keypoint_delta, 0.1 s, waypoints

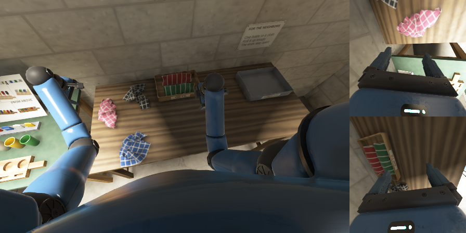R 139 615 447, -6 94 33, 17 34 -92, 93. L -514 587 452, -7 94 34, -17 33 -93, 83. Base. Camera 885, 0 88 48, 100 0 0

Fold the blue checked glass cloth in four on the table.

R502501501500499499500499499 L502499502500499497499501498 B497516500
